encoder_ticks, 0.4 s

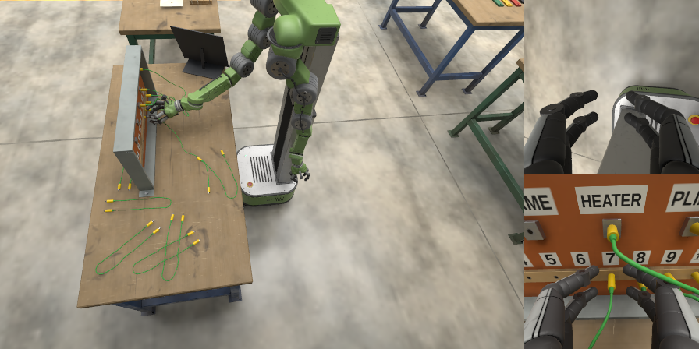R joints -30 4 25 50 99 35 -19, 682 16 944, 95 0 -31, 0 -100 0, 33, tips 18 -25 146, 18 24 147, -18 30 147, -18 -30 147. L joints -17 -43 24 20 0 -21 -153, -147 275 571, -27 11 -96, 96 1 -27, 40, tips 18 28 147, 18 -28 147, -18 -28 147, -18 28 147. Torso joints 824. Base. Camera 343 1074 2112, -14 -48 -87, -99 14 8
1703,2097,2336,2615,3172,2444,1831,33,18,-25,146,18,24,147,-18,30,147,-18,-30,147,1855,1555,2323,2277,2047,1809,308,40,18,28,147,18,-28,147,-18,-28,147,-18,28,147,824,0,0,2048

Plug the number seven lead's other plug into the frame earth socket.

1672,1989,2403,2689,3199,2490,1777,34,18,-25,146,18,25,147,-18,26,147,-18,-25,147,1855,1555,2323,2277,2047,1809,308,40,18,28,147,18,-28,146,-18,-28,146,-18,28,146,824,0,0,2048
